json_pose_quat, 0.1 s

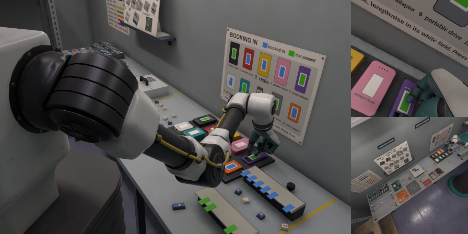R 575 -404 42, -10 31 -95, 69 -66 -29, 9, tips 15 30 124, 15 65 126, 6 44 75, -10 41 66, -22 39 60. Base. Camera -279 -400 634, 83 27 -49, 32 -95 1
{"arm": {"position": [0.575, -0.404, 0.042], "rotation": [0.164, -0.911, -0.378, -0.012], "gripper": 0.009, "thumb": [0.015, 0.030, 0.124], "index": [0.015, 0.065, 0.126], "middle": [0.006, 0.044, 0.075], "ring": [-0.010, 0.041, 0.066], "little": [-0.022, 0.039, 0.060]}, "base": [0.000, 0.000, 0.000]}

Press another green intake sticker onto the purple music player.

{"arm": {"position": [0.572, -0.402, 0.031], "rotation": [0.165, -0.911, -0.378, -0.013], "index": [0.015, 0.063, 0.125], "middle": [0.006, 0.043, 0.074]}}
